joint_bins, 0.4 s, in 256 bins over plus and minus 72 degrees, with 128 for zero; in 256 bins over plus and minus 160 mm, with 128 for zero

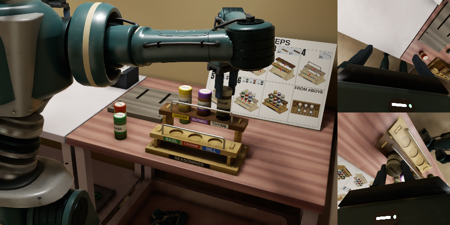R joints 64 107 -66 117 -84 85 -35, 287 -493 1015, 1 0 -100, -72 70 -1, 39. L joints 109 28 -94 88 -74 95 -120, 484 111 1119, 0 0 -100, 0 -100 0, 110. Torso joints 429. Base. Camera -719 -487 1446, 88 14 -45, 16 -99 2

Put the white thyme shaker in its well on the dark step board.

125 128 124 128 126 122 128 79 128 128 128 128 128 128 128 255 128 128 128 128
